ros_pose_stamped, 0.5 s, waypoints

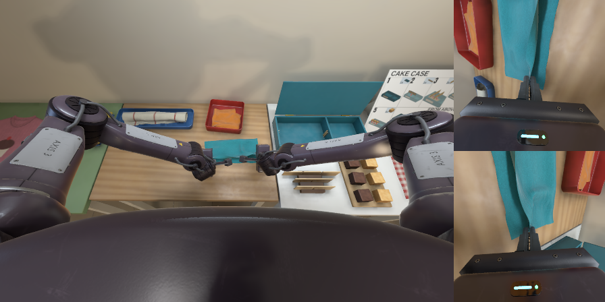R 488 -146 25, 59 2 -81, 81 3 59, 2. L 468 82 25, 58 2 -81, -81 -3 -59, 2. Base. Head 0 62. Camera 120 -1 755, 47 0 -88, 0 -100 0
right_pose: {position: {x: 0.4876, y: -0.1463, z: 0.0249}, orientation: {x: 0.662, y: 0.683, z: 0.221, w: 0.215}}
right_gripper: {position: 0.0020}
left_pose: {position: {x: 0.4681, y: 0.0823, z: 0.0250}, orientation: {x: -0.683, y: 0.662, z: -0.214, w: 0.221}}
left_gripper: {position: 0.0021}
base: {forward: 0.0000, left: 0.0000, turn_left: 0.000}
head: {pan: 0.000, tilt: 1.082}

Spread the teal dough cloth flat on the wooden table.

right_pose: {position: {x: 0.4886, y: -0.1468, z: 0.0252}, orientation: {x: 0.662, y: 0.683, z: 0.221, w: 0.215}}
right_gripper: {position: 0.0240}
left_pose: {position: {x: 0.4684, y: 0.0821, z: 0.0251}, orientation: {x: -0.683, y: 0.662, z: -0.214, w: 0.221}}
left_gripper: {position: 0.0241}
base: {forward: 0.0000, left: 0.0001, turn_left: 0.000}
head: {pan: -0.001, tilt: 1.081}
